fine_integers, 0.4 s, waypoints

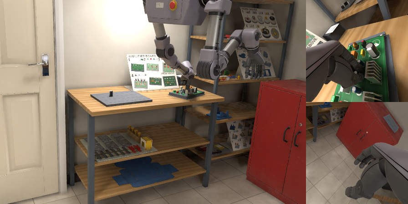R 314 -287 283, -21 -5 -98, 98 0 -21, 60, tips 15 9 125, 24 84 126, 5 84 125, -14 85 122, -36 84 110. L 563 321 46, 5 3 -100, -82 -57 -6, 1, tips 16 -38 124, 21 -51 125, 5 -57 124, -12 -43 56, -28 -40 51. Base. Camera -1208 -1045 564, 69 67 -27, 71 -70 6
31403,-28717,28345,-21302,-21395,2812,6002,1531,921,12455,2388,8423,12566,500,8423,12528,-1417,8481,12172,-3590,8442,10953,56270,32058,4635,-27368,14359,-478,130,1580,-3759,12363,2078,-5125,12476,500,-5653,12442,-1179,-4312,5596,-2775,-4022,5108,0,0,0

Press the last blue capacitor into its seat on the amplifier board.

31334,-28678,28336,-21300,-21393,2805,6022,1538,883,12451,2399,8439,12567,500,8365,12527,-1464,8550,12173,-3578,8433,10967,55563,31982,3417,-27429,14359,-391,0,1687,-5864,11523,1983,-4426,12188,500,-4399,11846,-1171,-4320,5598,-2757,-4032,5110,5,0,-1
